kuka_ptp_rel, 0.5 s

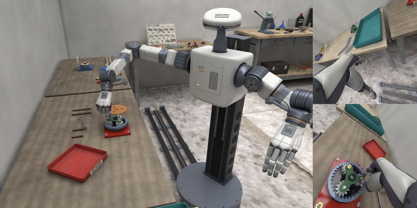R joints 110 74 -123 102 -73 40 157, 534 -349 84, 0 0 -100, 75 66 0, 2, tips 15 34 124, 16 58 125, 6 43 74, -10 40 66, -22 39 59. L joints -16 65 46 122 72 -89 12, 409 473 188, 0 0 -100, -100 0 0, 96, tips 15 12 123, 21 -106 124, 4 -106 125, -13 -107 122, -28 -104 102. Torso joints 611. Base. Camera 1121 652 705, -62 -65 -44, -72 69 -1

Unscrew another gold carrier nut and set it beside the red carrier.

R: PTP_REL {A1 -7.21, A2 -4.01, A3 6.59, A4 -9.79, A5 18.26, A6 10.65, A7 -33.67}
R: GRIP(0.0)
R: SET_thumb({thumb_x 0.5, thumb_y 4.4, thumb_z -1.8})
R: SET_index({index_x 1.2, index_y -6.2, index_z -1.9})
R: SET_middle({middle_x 0.0, middle_y 0.0, middle_z -3.1})
R: SET_ring({ring_x 0.1, ring_y 0.0, ring_z -2.6})
R: SET_little({little_x 0.8, little_y -0.1, little_z -3.0})
L: PTP_REL {A1 0.05, A2 0.16, A3 -0.18, A4 -0.04, A5 0.00, A6 0.09, A7 0.12}
